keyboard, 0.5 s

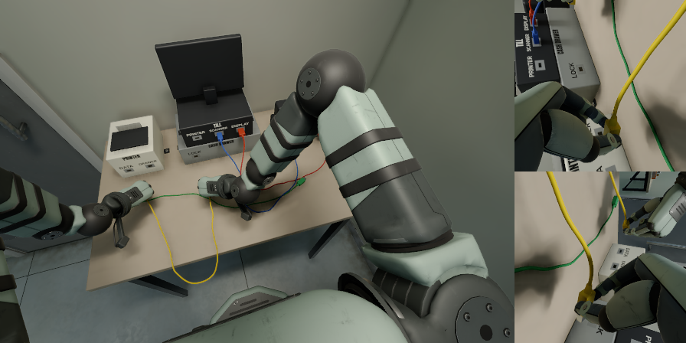R -138 595 347, -10 75 65, -99 -2 -13, 3, tips 19 29 105, 13 51 106, 6 38 53, -8 36 47. L -348 599 316, -42 79 45, -73 0 -68, 3, tips 13 -29 105, 13 -51 105, 6 -38 52, -8 -36 47. Base. Head -17 56. Camera 666, 0 83 56, 100 0 0

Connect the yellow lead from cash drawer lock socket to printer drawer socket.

R> a55 f8 w55 i4 q7 x3 thumb -2 -2 1 L> a4 f6 w47 e23 x3
